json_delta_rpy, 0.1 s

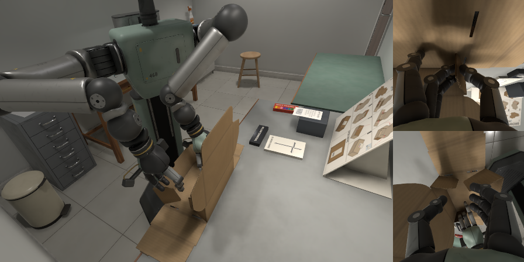R 523 -193 909, 14 30 -94, -91 -34 -24, 43, tips 0 -32 145, 23 30 147, 0 29 147, -23 30 146. L 452 19 815, 39 30 -87, -50 86 7, 0, tips 0 9 141, 23 -72 148, 0 -6 145, -23 2 144. Base. Camera 938 -312 1388, -72 38 -58, 51 85 -9

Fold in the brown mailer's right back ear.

{"right": {"position": {"x": -1.6, "y": -19.1, "z": -2.8}, "rotation": {"roll": -1.1, "pitch": -1.1, "yaw": 3.6}, "grip": 0.35}}
